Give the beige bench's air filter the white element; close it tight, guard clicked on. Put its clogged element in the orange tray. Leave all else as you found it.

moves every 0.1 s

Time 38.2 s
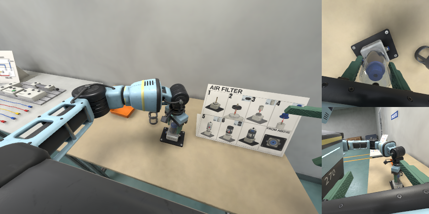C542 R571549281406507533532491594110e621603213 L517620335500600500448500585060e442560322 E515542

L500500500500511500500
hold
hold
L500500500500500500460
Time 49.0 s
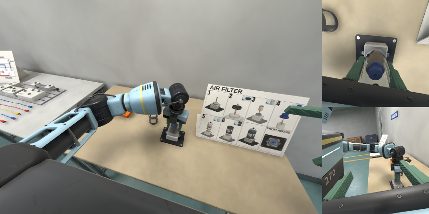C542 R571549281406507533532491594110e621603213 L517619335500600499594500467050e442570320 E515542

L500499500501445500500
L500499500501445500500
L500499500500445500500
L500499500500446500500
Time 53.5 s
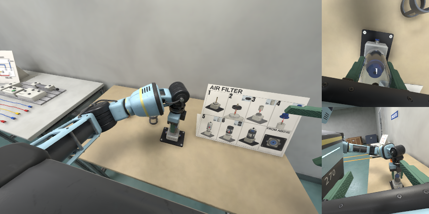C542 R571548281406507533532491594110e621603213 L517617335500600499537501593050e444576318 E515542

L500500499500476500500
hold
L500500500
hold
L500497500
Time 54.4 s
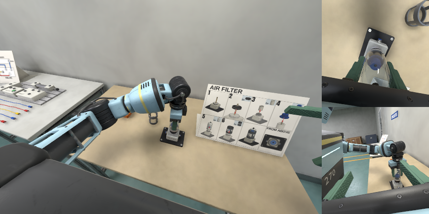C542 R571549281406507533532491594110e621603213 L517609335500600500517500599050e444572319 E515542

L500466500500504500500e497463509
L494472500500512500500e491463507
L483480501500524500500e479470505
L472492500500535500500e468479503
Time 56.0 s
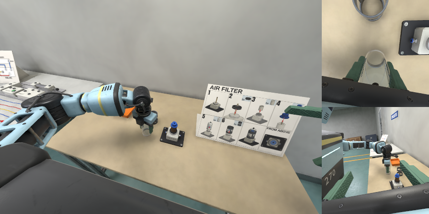C542 R571548281406507533532491594110e621603213 L481622335500600499585500448050e406565315 E515542

L497520500501521500500
L499518500501516500500
L499515500
L500511500500502500500
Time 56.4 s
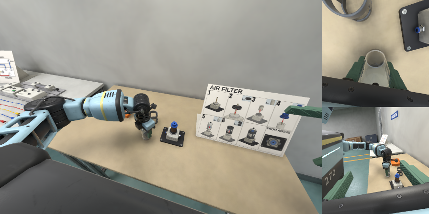C542 R571548281406507533532491594110e621603213 L479631335500600500568500427050e406568314 E515542

hold
L500503500
hold
hold
L500500500
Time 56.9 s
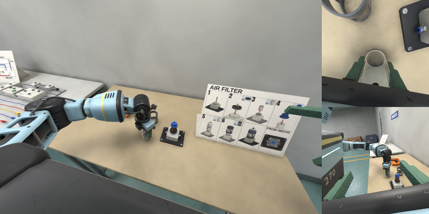C542 R571549281406507533532491594110e621603213 L480632335500600500568500426050e406568314 E515542

hold
hold
hold
L500500501500500500516
hold
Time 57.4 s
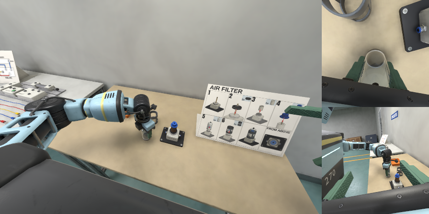C542 R571548281406507533532491594110e621603213 L480632335500600500568500426054e406568314 E515542

L500500500
hold
L500497500
L500487500
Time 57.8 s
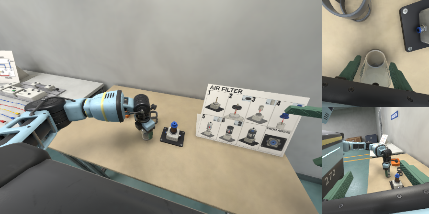C542 R571548281406507533532491594110e621603213 L480631335500600500568500426066e406568314 E515542

L500474500
L500462499
L501457499500502500474
L502464500500513500500
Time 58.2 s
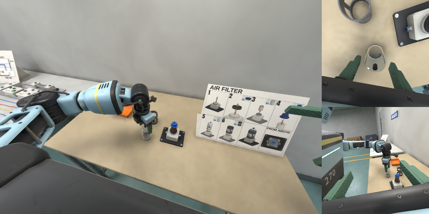C542 R571548281406507533532491594110e621603213 L480617335500600500567500426066e405562315 E515542

L504474500499527500500
L509479500499540501500
L515482501500549501500
L519484501500553500500
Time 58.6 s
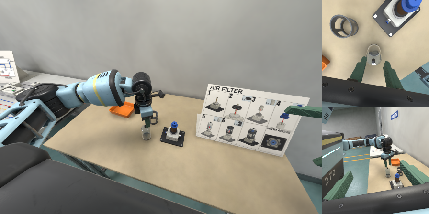C542 R571548281406507533532491594110e621603213 L483606335500600500517500401040e409557317 E515542

L520487500500554500500e518489507
L521489500500555500500
L522490500500554500500
L523491500500554500500
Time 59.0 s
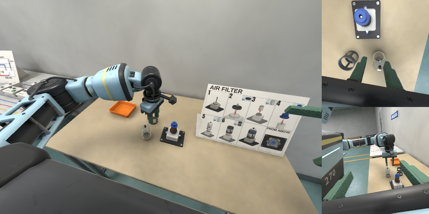C542 R571548281406507533532491594110e621603213 L493601335500600499440500420040e417553320 E515542

L523493500500554500500
L523494500500554500500
L524495501500554500500
L524497501501554500500
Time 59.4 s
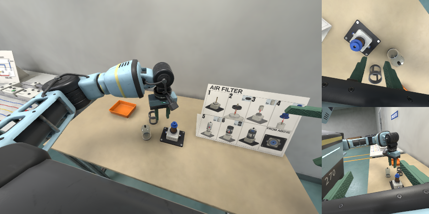C542 R571548281406507533532491594110e621603213 L503598335500600499401500490040e428551322 E515542

L524499500501554500500
L524501500500554500500
L523504500500554500500
L519509500500552500500
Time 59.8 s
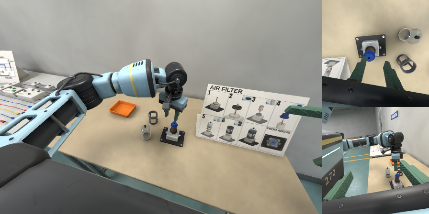C542 R571548281406507533532491594110e621603213 L513599335500600499425500566040e438551322 E515542

L514515501501546500500
L507521501501531500500
L502523500500515500500
L500520500
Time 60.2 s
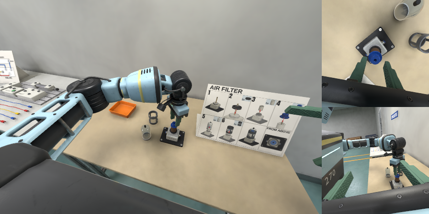C542 R571548281406507533532491594110e621603213 L517607335500600500464500593040e441555322 E515542

L500514500
hold
L500501500
L500500500
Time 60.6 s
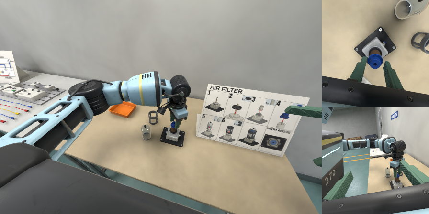C542 R571548281406507533532491594110e621603213 L517611335500600500464500593040e441557322 E515542

hold
L500500500500500500460
hold
hold
hold
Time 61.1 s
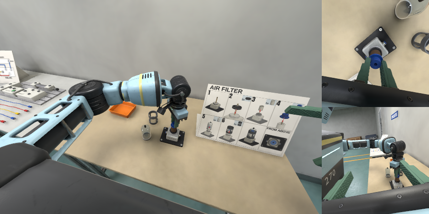C542 R571548281406507533532491594110e621603213 L517611335500600499464500593023e441557322 E515542

L500500500500495500500
L500500501500475500500
L500500500500455500500
L500500500500447500500
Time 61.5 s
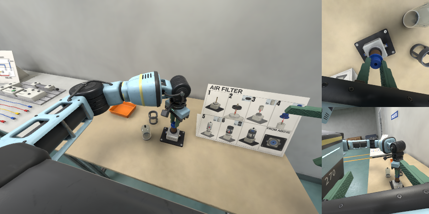C542 R571548281406507533532491594110e621603213 L517611335500600500434500575023e442557322 E515542

L500500500500446500500
L500500500500445500500
L500500500500445500500
L501500500500446500500
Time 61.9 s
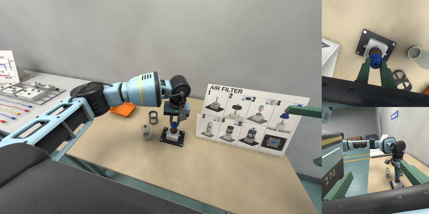C542 R571548281406507533532491594110e621603213 L517611335500600499400500503023e442559322 E515542

L501500499500446500500e500500500
L501499499500445499500
L501499500500445499500
L502499500500446499500
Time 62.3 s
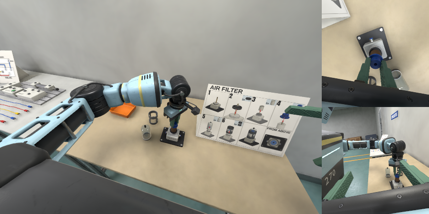C542 R571548281406507533532491594110e621603213 L517611335500600499430499428023e441559321 E515542

L502499500500446499500
L502499500500445499500
L502499500501445499500
L502499501501446500500
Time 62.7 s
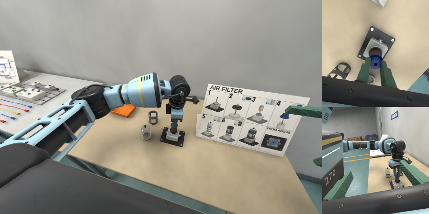C542 R571548281406507533532491594110e621603213 L517611335500600499505499400023e442561321 E515542

L503499501500446499500
L502499501501445499500
L502499502501445499500
L502499502501445499500
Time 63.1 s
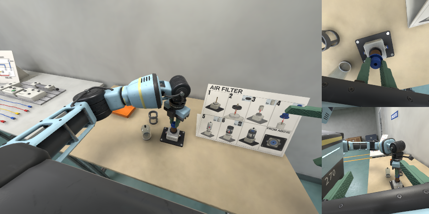C542 R571548281406507533532491594110e621603213 L517610334500600499577500436023e442564321 E515542

L502499502501446500500
L502499502501446500500
L501499502501445499500
L501499502501445499500
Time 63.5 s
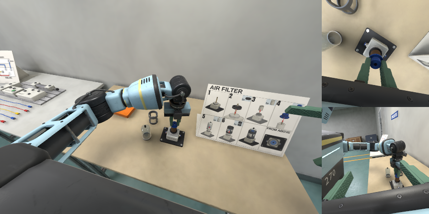C542 R571548281406507533532491594110e621603213 L517610334500600499599500512023e442566320 E515542

L501499502500445500500
L501499502500445500500
L500499502501445500500
L500499502501445500500
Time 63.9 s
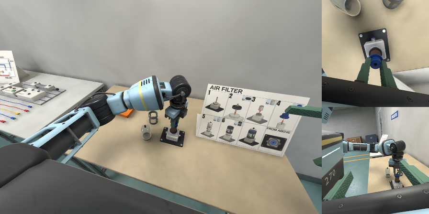C542 R571548281406507533532491594110e621603213 L517610335500600499558501581023e443569320 E515542

L500499501500451500500
L500499501500471500500
L500499501500490500500
hold
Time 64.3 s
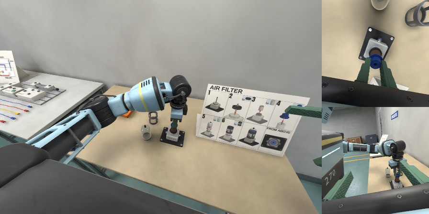C542 R571548281406507533532491594110e621603213 L517610335500600499515501599023e444571319 E515542

hold
L499499501500500500515
L499499501500500500509
L500499500
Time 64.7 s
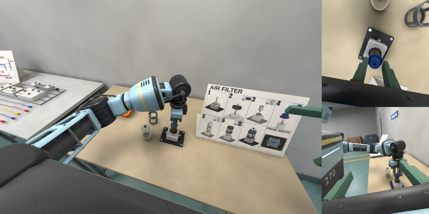C542 R571548281406507533532491594110e621603213 L517610335500600499514501599032e444571319 E515542

hold
L500500500500506500500
L500500500500524500500
L500500500500542500500
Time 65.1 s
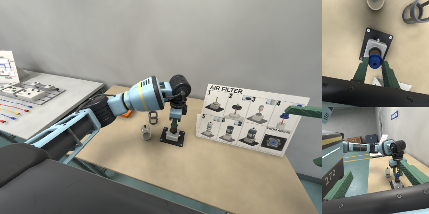C542 R571548281406507533532491594110e621603213 L517610335500600499523501597032e444570319 E515542

L500500500500551500500
L500500500500552500500
L500500500500552500500
L500500500500552500500
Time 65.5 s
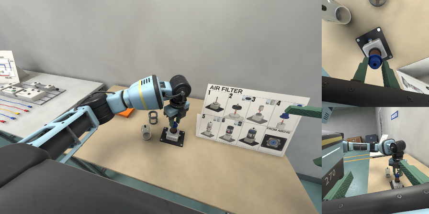C542 R571548281406507533532491594110e621603213 L517610335500600499588500547032e443567320 E515542

L500500500500552500500
L500500500500552500500
L500500500500552500500
L500500500500551500500
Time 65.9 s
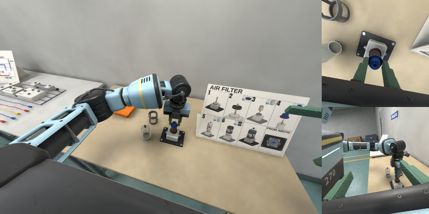C542 R571548281406507533532491594110e621603213 L517610335500600500598500481032e442564321 E515542

L500500500500552500500
L500500500500552500500
L500499500500552500500
L500500500500552500500
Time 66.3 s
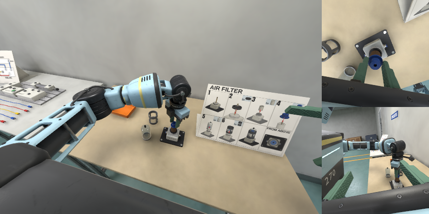C542 R571548281406507533532491594110e621603213 L517610335500600500547500412032e442562321 E515542

L500500500500552500500
L500500500500551500500
L500500500500551500500
L500500500500552500500
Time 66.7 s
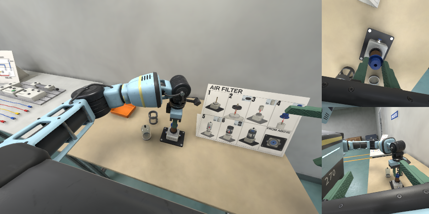C542 R571548281406507533532491594110e621603213 L517610335500600500472500404032e442560321 E515542

L500500501500552500500
L500500500500552500500
L500500500500552501500
L500500500500552501500
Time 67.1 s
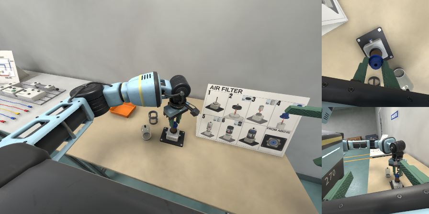C542 R571548281406507533532491594110e621603213 L517610335500600500412500453032e442558322 E515542

L500500500500552500500
L500500500500552500500
L500500500500552500500
L500500500500552500500
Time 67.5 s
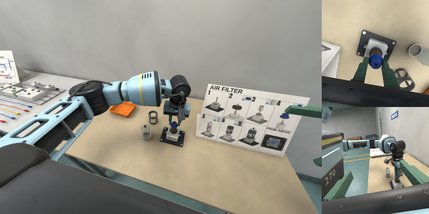C542 R571548281406507533532491594110e621603213 L517610335500600500404500529032e441557322 E515542

L500500500500552501500
L500500500500547501500
L500500500500528500500
hold
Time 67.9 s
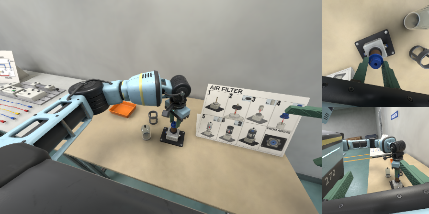C542 R571548281406507533532491594110e621603213 L517610335500600500438500579032e441556322 E515542

hold
L500500500500500500468
hold
hold
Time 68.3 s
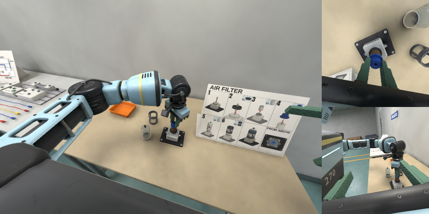C542 R571548281406507533532491594110e621603213 L517610335500600500441500581023e441556322 E515542

hold
L500500500500499500500
L500500500500486500500
L500500500500465500500
